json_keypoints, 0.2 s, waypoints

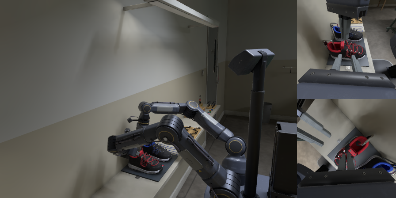R 571 14 180, 7 18 -98, 77 -63 -6, 4. L 560 109 171, 6 -80 -59, -99 1 -11, 30. Base. Camera -27 975 719, 47 -85 -23, -88 -48 -4
{"right": {"points": [562.7, -7.8, 297.7, 561.5, 21.4, 180.7, 580.1, 6.2, 179.2]}, "left": {"points": [553.0, 205.0, 242.5, 534.9, 109.0, 168.5, 584.7, 108.6, 173.8]}, "base": [0.0, 0.0, 0.000]}

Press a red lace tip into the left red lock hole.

{"right": {"points": [573.3, 4.0, 290.9, 570.6, 20.1, 171.6, 584.6, 5.8, 171.1]}, "left": {"points": [554.9, 194.5, 242.4, 538.7, 100.3, 165.6, 588.4, 100.2, 171.5]}, "base": [0.1, 0.2, 0.000]}
